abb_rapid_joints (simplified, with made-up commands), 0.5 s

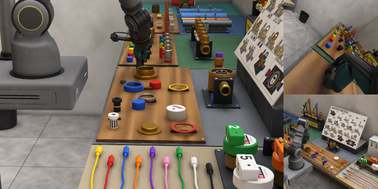R joints -7 27 24 127 76 19 -125, 340 265 830, -1 0 -100, 18 98 0, 6, tips 14 25 90, 15 51 91, 5 37 56. Torso joints 531. Base. Camera 389 -1261 1264, -3 95 -32, 100 3 0
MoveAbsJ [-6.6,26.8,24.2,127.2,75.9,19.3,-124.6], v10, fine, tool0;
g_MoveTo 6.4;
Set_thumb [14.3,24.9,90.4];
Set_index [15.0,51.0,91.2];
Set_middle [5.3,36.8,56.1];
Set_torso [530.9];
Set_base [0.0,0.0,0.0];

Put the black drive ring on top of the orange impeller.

MoveAbsJ [-6.1,19.8,16.7,124.6,60.6,30.1,-111.0], v100, fine, tool0;
g_MoveTo 0.0;
Set_thumb [15.8,28.9,88.5];
Set_index [16.0,46.6,90.4];
Set_middle [5.3,37.8,54.1];
